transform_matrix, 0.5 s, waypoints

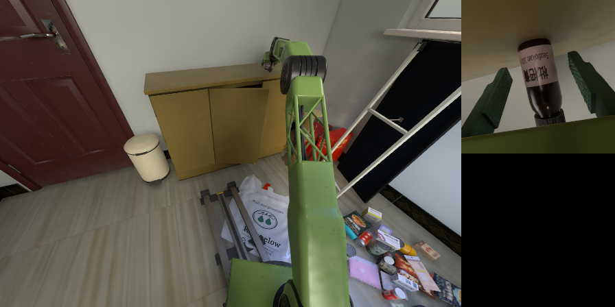R 1294 113 833, 84 14 -52, -17 99 0, 74. Base. Head 8 42. Camera 23 206 1096, 73 10 -67, 14 -99 0
matrix: -0.514 -0.167 0.841 1.294 -0.090 0.986 0.140 0.113 -0.853 -0.004 -0.522 0.833; gripper: 0.074
base: 0.000 0.000 0.000
head: 0.140 0.735

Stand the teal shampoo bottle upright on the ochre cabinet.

matrix: -0.596 -0.186 0.781 1.115 -0.169 0.980 0.104 0.078 -0.785 -0.070 -0.616 0.878
